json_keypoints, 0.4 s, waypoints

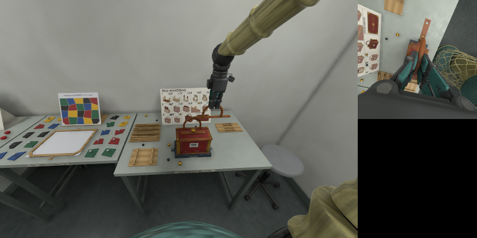R 609 -341 341, 1 -2 -100, -98 20 -1, 11. Base. Camera 134 -23 649, 78 -21 -59, -26 -97 0
{"arm": {"points": [608.2, -337.9, 460.7, 624.1, -343.8, 340.9, 593.8, -337.5, 340.5]}, "base": [0.0, 0.0, 0.000]}

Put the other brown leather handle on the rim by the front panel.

{"arm": {"points": [578.5, -267.5, 452.3, 588.7, -271.7, 332.4, 569.2, -267.6, 332.2]}, "base": [0.1, 0.1, 0.000]}
